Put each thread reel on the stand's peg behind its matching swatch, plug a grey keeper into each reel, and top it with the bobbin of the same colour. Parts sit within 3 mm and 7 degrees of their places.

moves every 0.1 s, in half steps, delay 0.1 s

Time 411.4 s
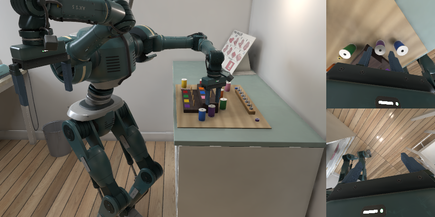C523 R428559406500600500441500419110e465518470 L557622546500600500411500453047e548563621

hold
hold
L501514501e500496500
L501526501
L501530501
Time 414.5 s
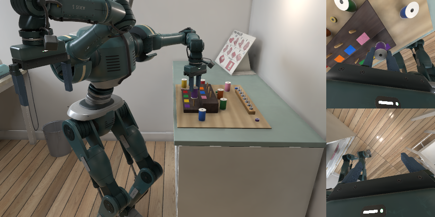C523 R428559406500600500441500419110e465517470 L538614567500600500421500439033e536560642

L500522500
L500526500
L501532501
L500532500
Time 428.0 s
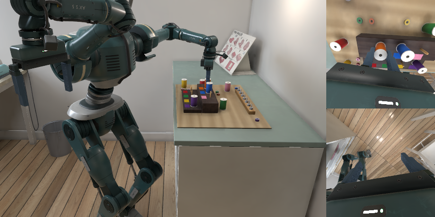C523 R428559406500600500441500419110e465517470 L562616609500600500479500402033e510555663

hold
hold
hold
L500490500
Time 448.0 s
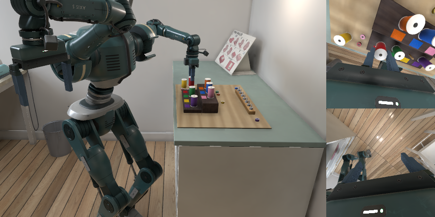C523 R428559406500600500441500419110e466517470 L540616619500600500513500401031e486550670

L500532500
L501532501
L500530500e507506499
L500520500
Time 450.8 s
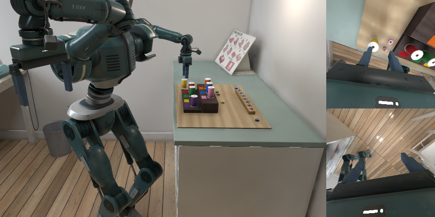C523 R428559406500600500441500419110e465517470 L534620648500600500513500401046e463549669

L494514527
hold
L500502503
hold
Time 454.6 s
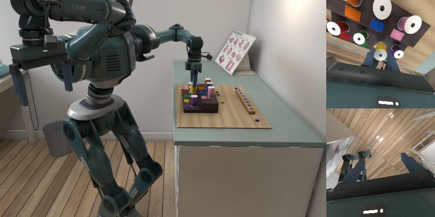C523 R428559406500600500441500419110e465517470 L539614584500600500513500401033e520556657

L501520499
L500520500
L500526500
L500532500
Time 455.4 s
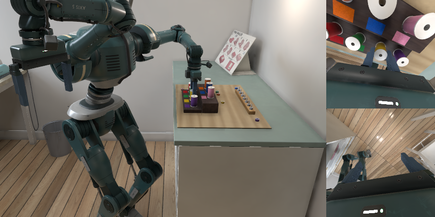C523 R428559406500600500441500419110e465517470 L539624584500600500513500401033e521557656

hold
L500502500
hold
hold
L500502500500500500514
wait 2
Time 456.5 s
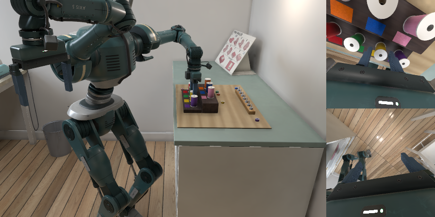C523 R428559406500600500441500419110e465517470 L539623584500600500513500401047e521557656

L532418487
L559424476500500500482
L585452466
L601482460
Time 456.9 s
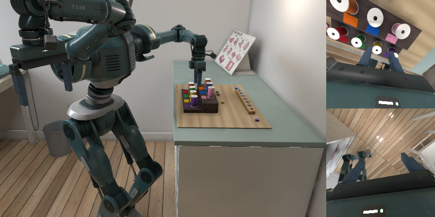C523 R428559406500600500441500419110e465517470 L548608580500600500513500401038e527559651

L605502458
L607516457e555516436
L608526458e550516433
L608532458
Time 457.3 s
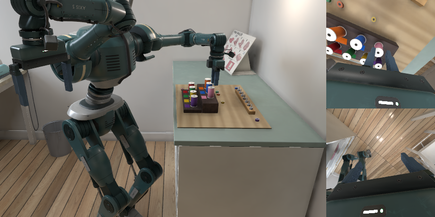C523 R428559406500600500441500419110e465517470 L567608572499600500513500401029e537562641

L604538460
L602542461
L598542462
L589542465
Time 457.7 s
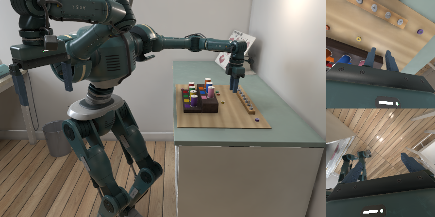C523 R428559406500600500441500419110e465517470 L591616563499600500513500401029e547567621

L576538471
L559532479
L543526485
L529518490
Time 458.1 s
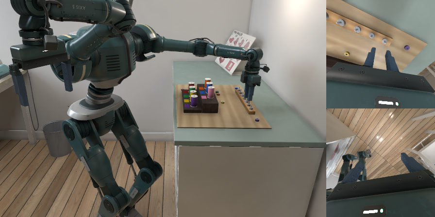C523 R428559406500600500441500419110e465517470 L606623557499600500513500401029e551569607

hold
hold
L501500501
hold
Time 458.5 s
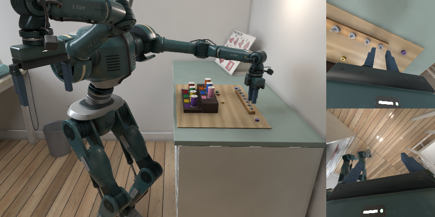C523 R428559406500600500441500419110e465517470 L608625556500600500513500401029e551570605

hold
L501514499
L503530500
L501540501
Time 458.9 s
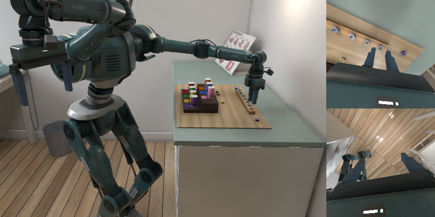C523 R428559406500600500441500419110e465517470 L609628556500600500513500401029e551571605

L501538501
L500528500
L500516500500500500483
L500508500
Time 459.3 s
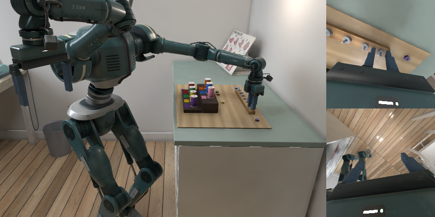C523 R428559406500600500441500419110e465517470 L609634556500600500513500401025e551573604

hold
hold
L499480499
L494458500500500500495
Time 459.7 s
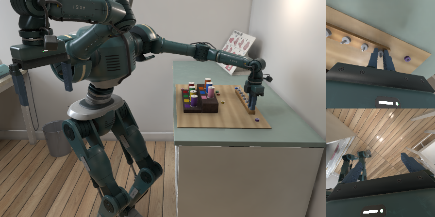C523 R428559406500600500441500419110e465517470 L609633556500600500513500401016e551573604

L467440503
L436438510
L414444513
L404452514
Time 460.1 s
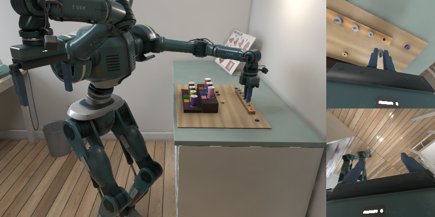C523 R428559406500600500441500419110e465517470 L600622557501600500513500401016e550570612

L400458515
L400460515
L400466515
L399470514
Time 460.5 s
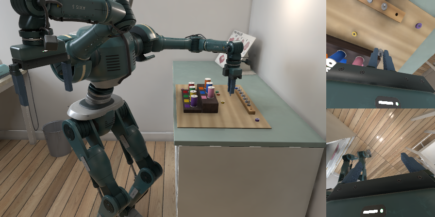C523 R428559406500600500441500419110e465517470 L577612561501600500513500401016e544566629

L397476515
L396482513
L396494513
L404504514
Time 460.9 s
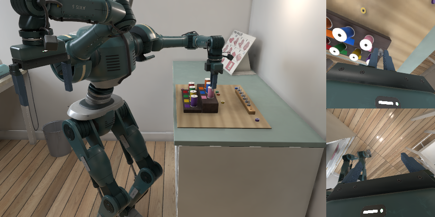C523 R428559406500600500441500419110e465517470 L556608564501600500513500401016e539564637

L416514512
L432520508
L449520506
L464514505
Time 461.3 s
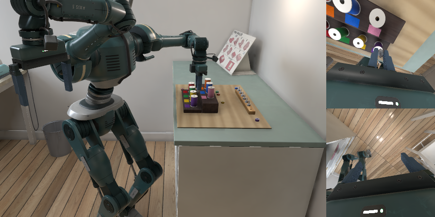C523 R428559406500600500441500419110e465517470 L541612566500600500513500401016e536563641

L481508503
hold
L500500500
hold
L500500500
L503506500
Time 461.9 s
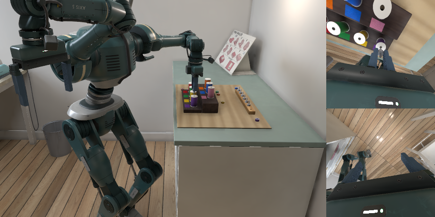C523 R428559406500600500441500419110e465517470 L538613567500600500513500401016e536563642

L504514499
L503520500
L500520500
L500520500
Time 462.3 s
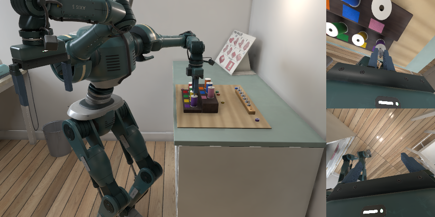C523 R428559406500600500441500419110e465517470 L539616566500600500513500401016e536564642

L500520500
L500516500
L500510500
L500504500
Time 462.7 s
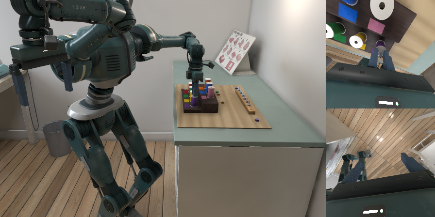C523 R428559406500600500441500419110e465517470 L539619566500600500513500401016e535565642

hold
hold
L500502500500500500513
hold
L500500500
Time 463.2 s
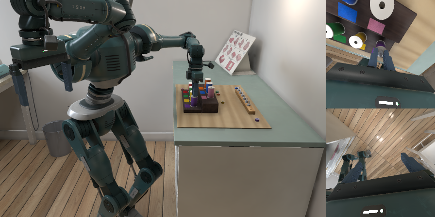C523 R428559406500600500441500419110e465517470 L539620566500600500513500401025e535565642

hold
L500488500
L500466500
L518452499
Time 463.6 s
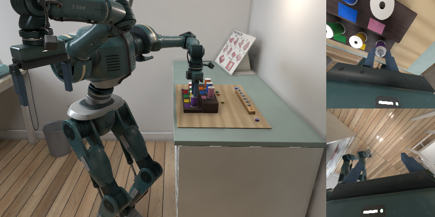C523 R428559406500600500441500419110e465517470 L539618566500600500513500401029e536564642

L550448501e508484490
L581458502
L599472502
L606488501
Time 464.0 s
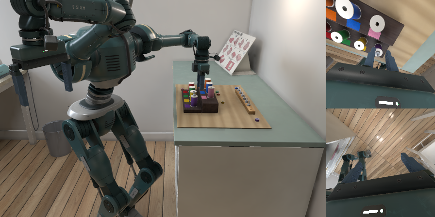C523 R428559406500600500441500419110e465517470 L550608567500600500513500401029e537562640

L607496502
L606504501
L607512502
L607520502
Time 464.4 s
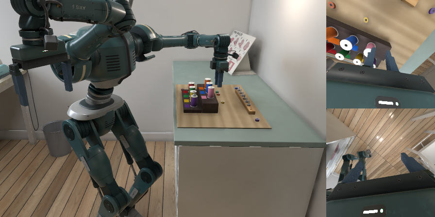C523 R428559406500600500441500419110e465517470 L573608567499600500513500401029e542564633

L605528502
L599536502
L593544502
L583548503
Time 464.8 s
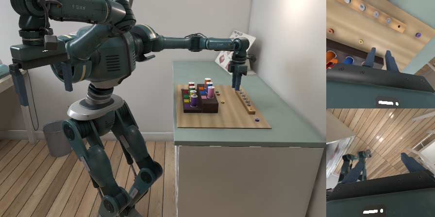C523 R428559406500600500441500419110e465517470 L594614567499600500513500401029e547567623

L565546500
L550542501
L535534500
L523522501
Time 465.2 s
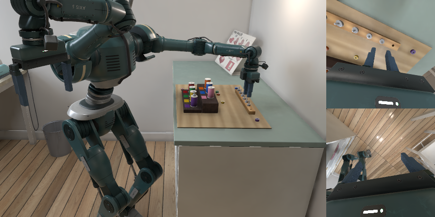C523 R428559406500600500441500419110e465517470 L607623567499600500513500401029e549569614

L510512499
hold
hold
hold
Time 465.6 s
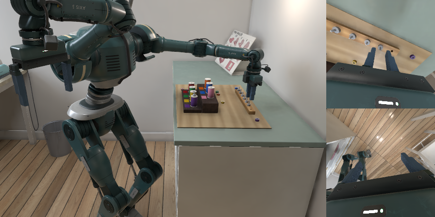C523 R428559406500600500441500419110e465517470 L609625567500600500513500401029e549570613

L499516501
L499530501
L499538501
L499536499
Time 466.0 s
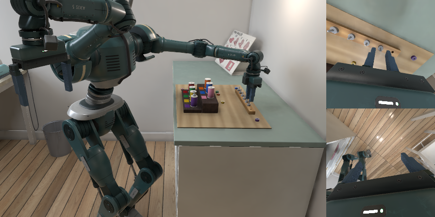C523 R428559406500600500441500419110e465517470 L609628567500600500513500401029e549571613

L499528499
L500516500500500500483
L501506501
L500504500
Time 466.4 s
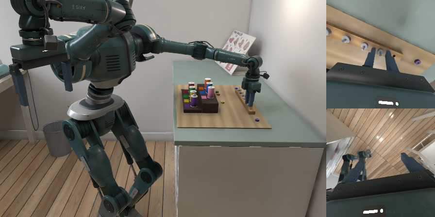C523 R428559406500600500441500419110e465517470 L609634567500600500513500401024e549573613

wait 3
L500502500500500500495
hold
hold
L500480500
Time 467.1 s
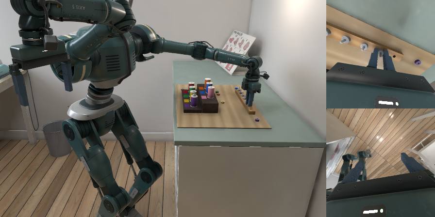C523 R428559406500600500441500419110e465517470 L609634567500600500513500401016e549573613

L493456501
L469434504
L437430508
L417434513
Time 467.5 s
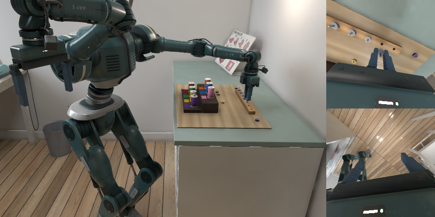C523 R428559406500600500441500419110e465517470 L604624568501600500513500401016e548571616

L407440514
L403444512
L404448514
L404450514
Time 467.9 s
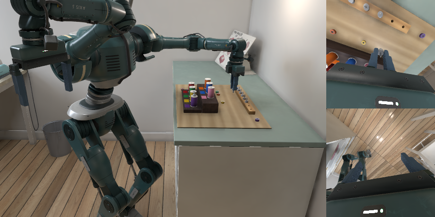C523 R428559406500600500441500419110e465517470 L583611571501600500513500401016e541565634

L409456513
L417466510
L427478509
L444494507
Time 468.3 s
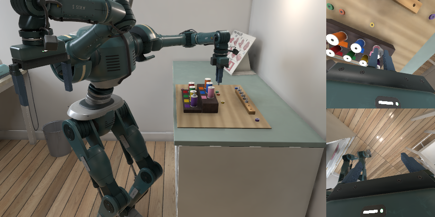C523 R428559406500600500441500419110e465517470 L567604573501600500513500401016e537562640

L462506505
L480506502
hold
hold
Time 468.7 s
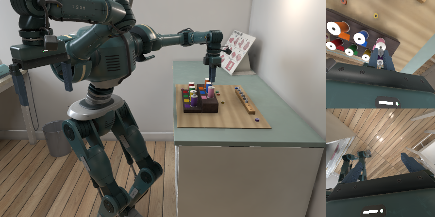C523 R428559406500600500441500419110e465517470 L560604574500600500513500401016e534561644

hold
L500508500
L501516501
L501520501
L500520500
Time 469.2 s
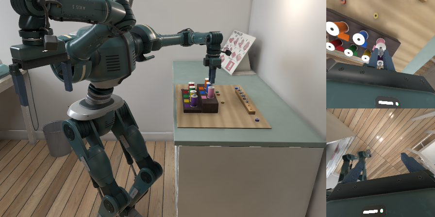C523 R428559406500600500441500419110e465517470 L560607574500600500513500401016e534562644

L500522500
L500520500
L500514500
L500510500
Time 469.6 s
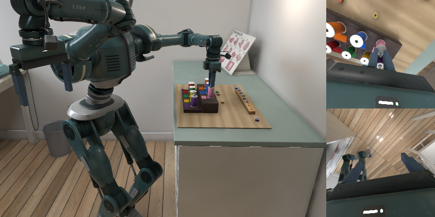C523 R428559406500600500441500419110e465517470 L560610574500600500513500401016e533562645

hold
hold
L500502500500500500513
hold
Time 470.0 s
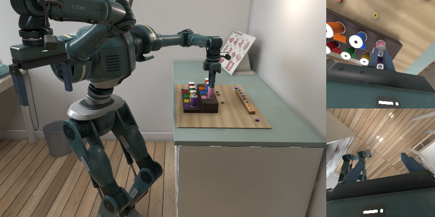C523 R428559406500600500441500419110e465517470 L560611574500600500513500401017e533562645

hold
hold
L500496500
L500476500
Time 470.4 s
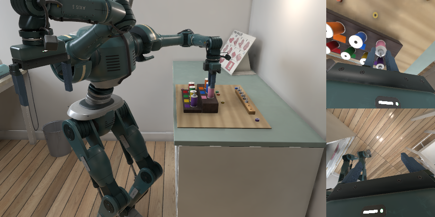C523 R428559406500600500441500419110e465517470 L560611574500600500513500401029e533562645

L506458500
L535460503e512490489
L568480506
L592508509
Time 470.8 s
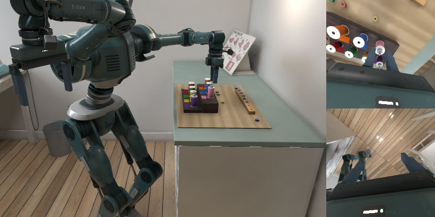C523 R428559406500600500441500419110e465517470 L568604575500600500513500401029e535561642

L597534509
L601548511
L600554509
L596554507
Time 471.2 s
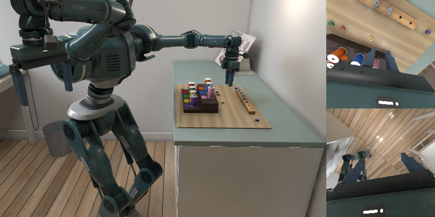C523 R428559406500600500441500419110e465517470 L588612577499600500513500401029e541564635

L590552507
L577546508
L565540506
L549530504
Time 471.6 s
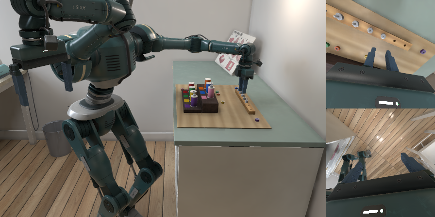C523 R428559406500600500441500419110e465517470 L605622578499600500513500401029e546568625

L535522503
L518512502
hold
hold
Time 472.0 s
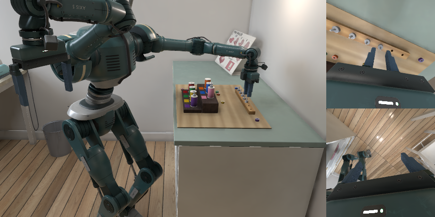C523 R428559406500600500441500419110e465517470 L609625578500600500513500401029e547569621

hold
L501514501
L503530500
L500538500
L500536500
